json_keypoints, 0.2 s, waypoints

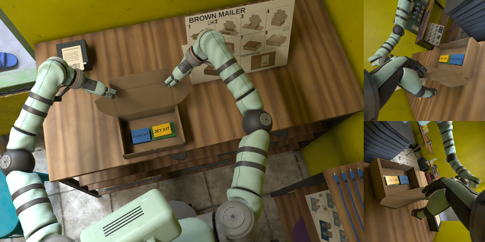R 574 -166 224, 17 22 -96, -50 86 10, 48, tips 13 9 105, 18 70 105, 3 70 105. L 568 82 224, 18 -21 -96, 45 89 -10, 48, tips 13 -9 104, 18 -70 105, 4 -70 105. Base. Camera 76 -74 1296, 31 -7 -95, -19 -98 2
{"right": {"points": [553.2, -192.5, 339.1, 591.3, -195.5, 220.3, 556.8, -136.9, 227.4], "thumb": [12.9, 8.8, 104.7], "index": [17.5, 69.9, 105.1], "middle": [3.3, 69.8, 105.3]}, "left": {"points": [546.5, 107.0, 339.7, 583.6, 112.5, 220.7, 552.7, 52.1, 227.9], "thumb": [12.7, -9.0, 104.5], "index": [17.8, -69.7, 105.1], "middle": [3.5, -69.9, 105.4]}, "base": [0.0, 0.0, 0.000]}

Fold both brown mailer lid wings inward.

{"right": {"points": [550.7, -193.3, 331.6, 588.7, -196.3, 212.9, 554.3, -137.8, 220.0], "thumb": [13.1, 8.5, 104.7], "index": [17.6, 69.7, 105.6], "middle": [3.3, 70.0, 105.2]}, "left": {"points": [544.0, 105.3, 331.7, 581.0, 110.7, 212.7, 550.1, 50.4, 219.9], "thumb": [12.8, -8.5, 104.5], "index": [17.8, -69.3, 105.5], "middle": [3.5, -69.8, 105.4]}, "base": [-0.6, -0.3, 0.000]}
